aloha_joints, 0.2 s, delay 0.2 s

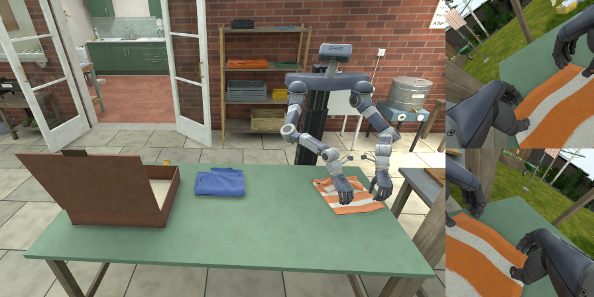R joints 12 68 -65 45 59 -52 12, 703 -48 864, -3 15 -99, 95 31 1, 38, tips 15 20 124, 21 73 125, 4 74 125, -13 74 122, -28 76 109. L joints 23 62 -66 64 38 -60 39, 675 112 863, 2 -15 -99, -100 -1 -1, 38, tips 15 -20 125, 21 -73 126, 4 -73 126, -13 -74 121, -28 -76 110. Torso joints 550. Base. Camera 1671 -611 1744, -85 -5 -52, -5 100 -2
[0.405, 1.075, -1.152, 1.113, 0.671, -1.055, 0.683, 0.40, 0.015, -0.020, 0.125, 0.021, -0.073, 0.126, 0.004, -0.073, 0.126, -0.013, -0.074, 0.121, -0.028, -0.076, 0.110, 0.206, 1.192, -1.138, 0.781, 1.024, -0.904, 0.213, 0.40, 0.015, 0.020, 0.124, 0.021, 0.073, 0.125, 0.004, 0.074, 0.125, -0.013, 0.074, 0.122, -0.028, 0.076, 0.109, 0.550, 0.000, 0.000, 0.000]

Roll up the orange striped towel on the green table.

[0.338, 1.068, -1.134, 0.934, 0.685, -0.933, 0.616, 0.40, 0.015, -0.020, 0.125, 0.021, -0.073, 0.126, 0.004, -0.074, 0.126, -0.013, -0.074, 0.121, -0.028, -0.077, 0.109, 0.080, 1.201, -1.083, 0.517, 1.093, -0.799, 0.054, 0.40, 0.015, 0.020, 0.124, 0.021, 0.074, 0.125, 0.004, 0.073, 0.125, -0.013, 0.075, 0.122, -0.028, 0.076, 0.109, 0.550, 0.000, 0.000, 0.000]
